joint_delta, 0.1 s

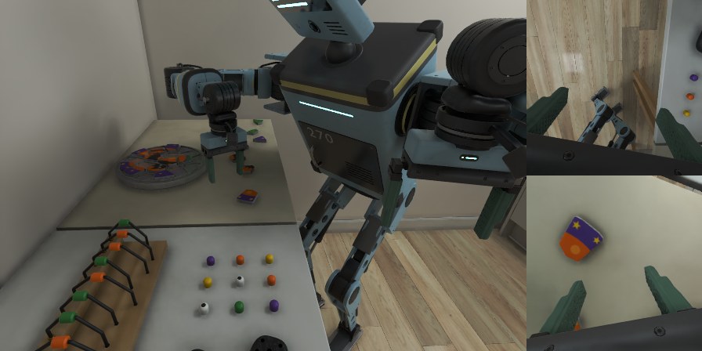R joints 123 40 -87 128 93 -93 4, 395 -141 68, 0 0 -100, 99 -12 0, 74. L joints 122 73 -59 121 -73 115 -90, 392 363 201, 0 0 -100, 61 -79 0, 110. Torso joints 324. Base. Camera 773 445 439, -58 -66 -48, -76 65 1

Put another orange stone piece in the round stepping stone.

R487431495513486505518500 L500500500500500499500500
